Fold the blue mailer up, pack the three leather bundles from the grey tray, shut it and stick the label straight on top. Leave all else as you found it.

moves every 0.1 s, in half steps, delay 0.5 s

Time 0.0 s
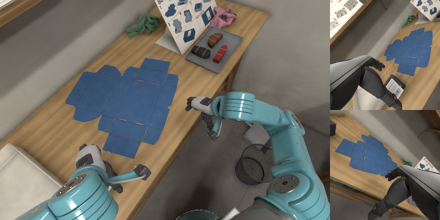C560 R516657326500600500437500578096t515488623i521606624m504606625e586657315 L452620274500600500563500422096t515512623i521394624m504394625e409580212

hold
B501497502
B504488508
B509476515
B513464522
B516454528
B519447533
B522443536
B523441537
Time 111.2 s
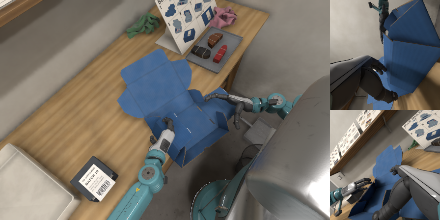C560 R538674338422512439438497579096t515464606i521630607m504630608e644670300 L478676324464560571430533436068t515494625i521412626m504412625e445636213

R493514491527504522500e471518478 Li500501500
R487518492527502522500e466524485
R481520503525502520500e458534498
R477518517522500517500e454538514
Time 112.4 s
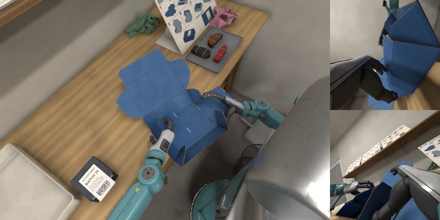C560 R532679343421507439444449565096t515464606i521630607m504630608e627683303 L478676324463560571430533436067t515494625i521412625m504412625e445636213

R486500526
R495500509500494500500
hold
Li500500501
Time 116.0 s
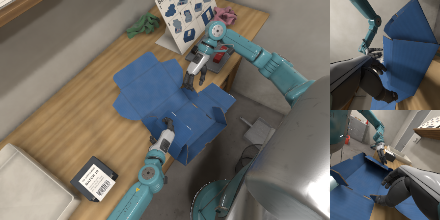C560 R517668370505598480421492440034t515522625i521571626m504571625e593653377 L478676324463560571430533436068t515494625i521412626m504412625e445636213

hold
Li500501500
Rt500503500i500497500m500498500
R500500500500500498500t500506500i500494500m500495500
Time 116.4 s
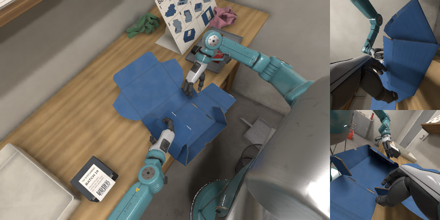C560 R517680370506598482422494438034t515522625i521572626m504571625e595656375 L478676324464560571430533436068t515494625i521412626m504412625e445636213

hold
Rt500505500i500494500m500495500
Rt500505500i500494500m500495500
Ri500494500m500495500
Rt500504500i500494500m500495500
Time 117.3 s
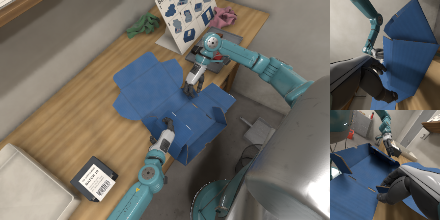C560 R517680370507598483421494438017t515531625i521562626m504563625e595656375 L478676324464560571430533436068t515494625i521412626m504412625e445636213

Rt500502500m500499500
Rt501512496i500492497m500496498 Li501501501
Rt502523489i499486492m501492495
Rt504531484i498481489m501489494
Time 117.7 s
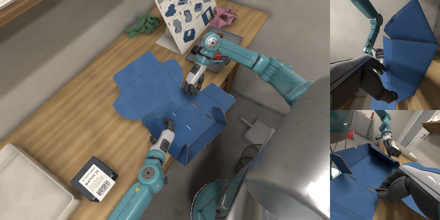C560 R517680370507598483421494438005t516536625i521555626m504557625e595656375 L478676324463560571430533436068t515494625i521412625m504412625e445636213

Rt504529485
Rt504529486m500489494
Ri497481490
hold
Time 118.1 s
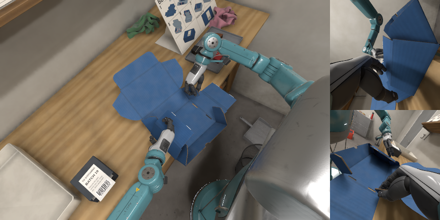C560 R517680370507598483421494438000t515539624i522550625m504556625e595656375 L478676324463560571430533436068t515494625i521412625m504412625e445636213

hold
hold
R509506493511500510500 L500500500
R516512486521500519500 L500498500
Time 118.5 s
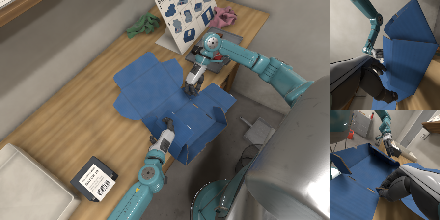C560 R517680370506598483422494438000t515540623i522550625m504555625e595656375 L478676324464560571430533436068t515494625i521411625m504412625e445636213

R521516479527500524500 Li501502500
R520520477527500524500 L500498502
R518522476527500522500 L500498502
R517526478525500522500 L500496502
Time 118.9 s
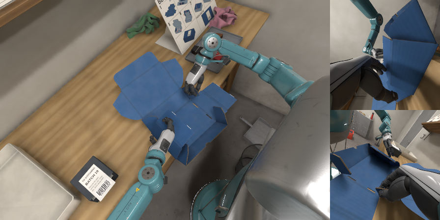C560 R517680370504599485422494438000t515540624i522550625m504555625e597656374 L478676324464560571430533436068t515494625i521411625m504412625e445636213

R515528480525500522500e566490477
R517534478525498522500 L500498502i501498500
R517538478525498522500 L500498502
R515542482521498519500 L502498502i501497500
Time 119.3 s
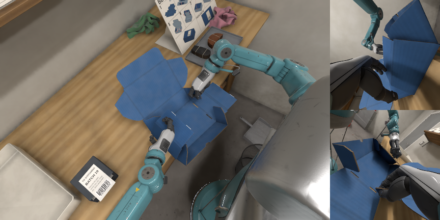C560 R521682366486599505423492437000t515540623i522550625m504555624e611656371 L478675324464560571430533436067t515494625i521414625m504412625e445636213

R500532500514490512500 Li501497500
R485522520506482503500m501491496 L500500502i501497500
R475514533500478498500 Li501497500
R473514532498478498500
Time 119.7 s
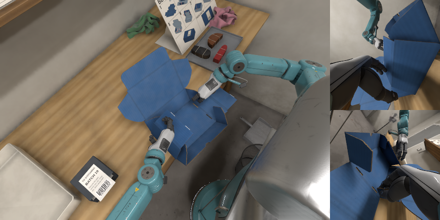C560 R522685363468592523424490435000t512540623i522550625m504555624e624654366 L478674324463560571430533436066t515494625i521415625m504412625e445635213

R473514531498478498500
R474512527498478498500
R481512518498486498500
R491512509500494498500
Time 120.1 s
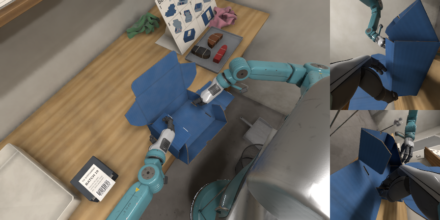C560 R520687365460588525432490427000t513540623i522550625m504554623e624654366 L478674324463560571430533436068t515494625i521412625m504412625e445635213

Li500500501
hold
hold
L496498499i501501500
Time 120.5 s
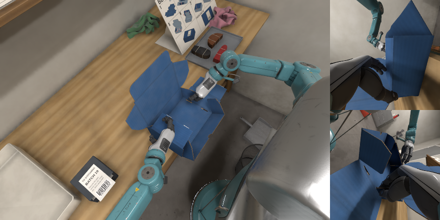C560 R516688370457588519443490419000t513540623i522550625m504554624e616657369 L478674324463560571430533436068t515494625i521411625m504412625e445635213

L495494495
L495492493
L495492493
L495492493i500500499
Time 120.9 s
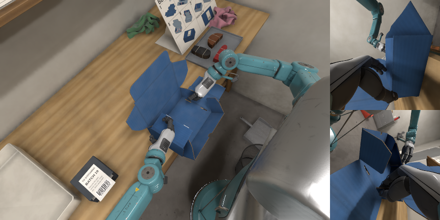C560 R516688370457588519443490418000t513540623i522550625m504554624e616657369 L478674324464560571430533437068t515494625i521411626m504412625e445635213

R498508500 L495492493
R502508498503502505500t505528486m500491497 L497496495i500501499
R507510497506502511500
R509512495510502514500
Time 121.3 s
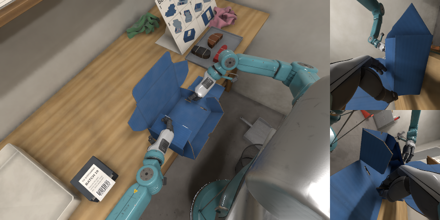C560 R515688370457588519443491418000t513540623i522550625m504554624e616657369 L477672323463560571430533436068t515494625i521412626m504412625e444633212

R509510493510502514500 Li501501501
R507508495
R504506499502502502500
hold
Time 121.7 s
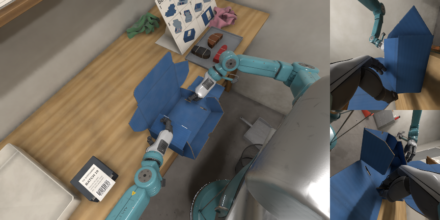C560 R516689370454586522443490418000t512540623i522550625m504555624e618657367 L477671321463560571430533436068t515494625i521411625m504412625e444632210

hold
L503508507500504500500
R502506498 L506514513500506500500
L508518515500506500500
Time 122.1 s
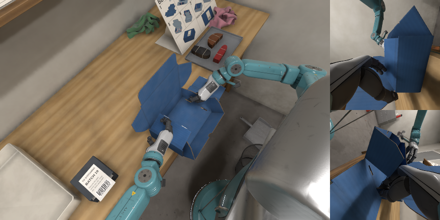C560 R517689369448581527443490419000t512540623i522550625m504555625e623657365 L477671321464560571430533436068t515494625i521412626m504412625e444632210

L506520511500504500500
R502508498 L507522509
R502508498498502498500 L507522507
L505514505i501498500
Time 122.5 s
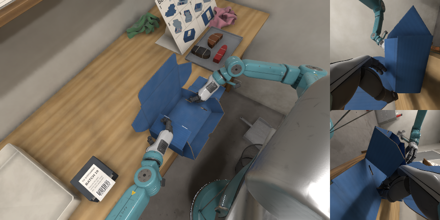C560 R517689369448581527442490419000t512540623i522550625m504555625e623657365 L477672323465560572429533438067t515494625i521413626m504412625e444633211

hold
Rm501490495
hold
Rt505522491i497486494m501492497 L500502502i501499499
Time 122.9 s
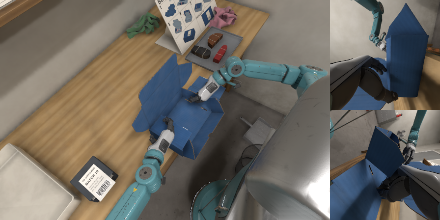C560 R517690369448581527442490419000t512540623i522550625m504555625e623657364 L479676324467560573428533440067t515494625i521413626m504412625e445637213

R502504498t501508497i499495498m500497499
R502502498t500499500i501500500m500501500
R502500500t501499500i503501500 Li501500500
R502498500t501499500i501502500m500502500
R502496498t501498500i500502500m500502500
R504490499t501495500i500507500m500506500 Li500501501
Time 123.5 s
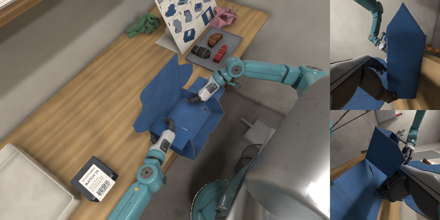C560 R517690369448581527442490419000t511540623i520551625m504555625e623657364 L479677325467560573428533440068t515494625i521411625m504412625e445637213

R511462495t502488500i500514500m500511500
R517432492498500500500t502484501i499517500m500515500
R517420492488500498500t502481501i499520501m500518501 Li500501500
R512422498474502496500t502481500i499519500m500517500
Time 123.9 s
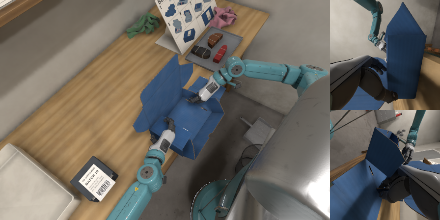C560 R517689368449582527442490420003t512537623i522553625m504557625e623657365 L479677325467560573428533440068t515494625i521411625m504412625e445637213

R508434501466504495500t501481500i500519500m500518500 Li501502500
R508452501464506495500t501481500i500518500m500518500
R508472501464508495500t501485501i500518500m500518500
R508488501465508493500t500482498i499514499m500518499
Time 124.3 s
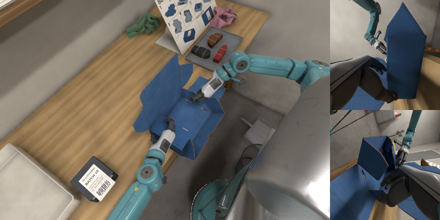C560 R520678367449583525441488420035t514522624i522571625m504573625e626650367 L479677325467560573428533440068t515494625i521411625m504412625e445637213

R506496499465510491500t500483495i500516495m500518496
R506496499465510491500t500482492i500517491m500515493
R506498499465510491500t499482490i500518489m500514491 Li500502500
R506498499465512491500t499482487i500519487m500517488
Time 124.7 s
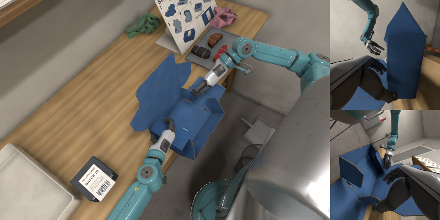C560 R523667366453588505437471428082t515498625i522595626m504596626e625648369 L479677325467560573428533440068t515494625i521411625m504412625e445637213

R506500499465512491500t498487490i500514489m500514490 Li500503500
R508500499465510491500t501493494m500510493
R507502497465510491500t501497496
R507502497467510491500
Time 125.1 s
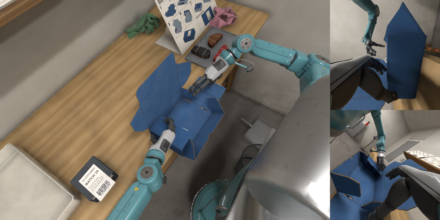C560 R524666366459590485430458442096t515477618i521616618m504616619e625649369 L479677325467560573428533440068t515494625i521411625m504412625e445637213

R505502497467510491500
R504502499465512491500e507502493
R505504497465512491500 Li500503501
R507506497465510491500
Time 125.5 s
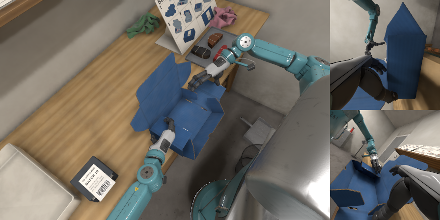C560 R526666364463586465423451459096t515464608i521629607m504630609e625651367 L479677325467560573428533440068t515494625i521412625m504412625e445637213

R507506497465510491500
R505506497467510491500
R505508495467510491500
R505510495465510491500
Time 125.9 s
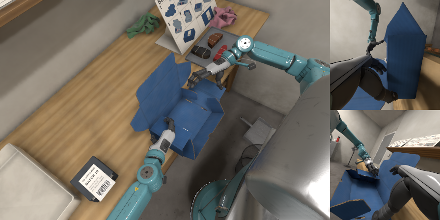C560 R527666363465578448417448479096t515464606i521629607m504631609e626652366 L479677325467560573428533440068t515494625i521412625m504412625e445637213

R505510497465512491500 Li501502500
R505510497467512491500
R505510495467510491500
R505510493465510491500 Li500501499
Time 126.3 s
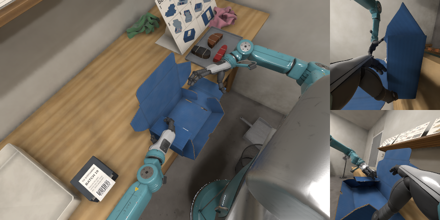C560 R528667362465565432413451498096t515464606i521629607m504631609e627654363 L479677325467560573428533440067t515494625i521412626m504412625e445637213

R505512493465510491500e514506486
R505514493465510491500e514506484
R505514493465510491500e510518475
R505514493465510491500e507528467 Li501502500
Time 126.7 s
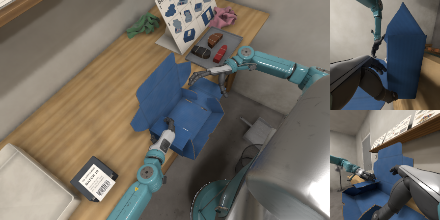C560 R529668360463548421410459517096t515464606i521629607m504631609e629657360 L479677325467560573428533440067t515494625i521412626m504412625e445637213

R505516493467510491500e509526467
R503514492469510491500e509522469
R501508494480506495500e505514479 Li501502501
hold
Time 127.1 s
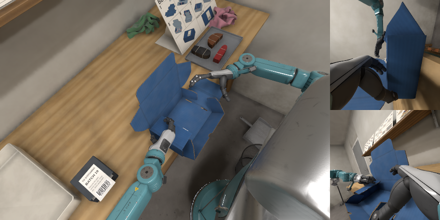C560 R530670358459529414410472533096t515464606i521629607m504631609e632660356 L479677325467560573428533440068t515494625i521412625m504412625e445637213

hold
R500502500500500500500
R500504500
R500522502505502509500
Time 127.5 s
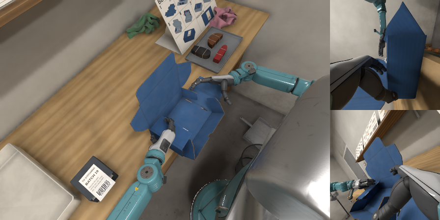C560 R531672357455513412411485543096t515464606i521629607m504631609e633664350 L479677325467560573428533439068t515494625i521412625m504412625e445637213

R499542504512502516500
R500548502510500514500 Li500501500
R500540498505500507500
R501526496501506504500
R501516492500512502500
